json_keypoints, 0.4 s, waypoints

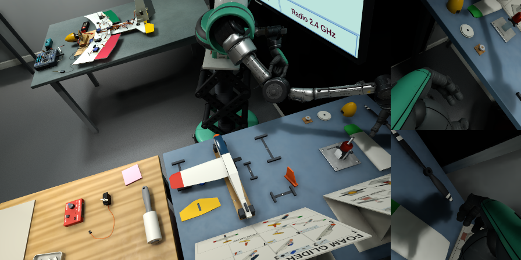R 625 -480 104, 2 -41 -91, 91 39 -16, 86, tips 16 -19 120, 23 80 105, 5 84 112, -13 78 106, -32 69 91. L 236 -162 99, -42 -76 -50, -86 15 48, 28, tips 15 -25 124, 24 -68 125, 6 -68 125, -10 -40 66, -22 -39 60. Base. Camera 93 -1056 861, -21 57 -79, 98 16 -14
{"right": {"points": [622.8, -430.3, 213.3, 576.8, -500.1, 112.2, 673.1, -459.0, 95.6], "thumb": [15.7, -18.7, 120.3], "index": [23.3, 80.3, 104.7], "middle": [4.6, 84.2, 111.5], "ring": [-13.4, 78.3, 106.0], "little": [-31.7, 68.6, 91.0]}, "left": {"points": [286.0, -70.6, 159.1, 215.3, -158.3, 111.1, 256.7, -165.7, 87.8], "thumb": [14.6, -25.1, 124.2], "index": [23.5, -68.3, 125.5], "middle": [6.3, -68.1, 125.0], "ring": [-9.9, -40.3, 66.3], "little": [-21.6, -38.9, 60.1]}, "base": [0.0, 0.0, 0.000]}

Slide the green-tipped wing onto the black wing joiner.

{"right": {"points": [627.1, -440.6, 121.3, 581.5, -510.4, 20.1, 678.2, -470.4, 4.2], "thumb": [15.7, -16.7, 121.3], "index": [23.1, 80.5, 105.0], "middle": [4.6, 84.1, 111.5], "ring": [-13.4, 78.2, 106.0], "little": [-31.8, 68.5, 90.8]}, "left": {"points": [285.7, -70.7, 159.4, 214.9, -158.3, 111.5, 256.4, -165.8, 88.1], "thumb": [15.0, -25.4, 124.3], "index": [23.6, -68.5, 125.5], "middle": [6.4, -68.2, 125.1], "ring": [-10.0, -40.7, 66.5], "little": [-21.4, -38.9, 59.6]}, "base": [-0.1, -0.1, 0.000]}
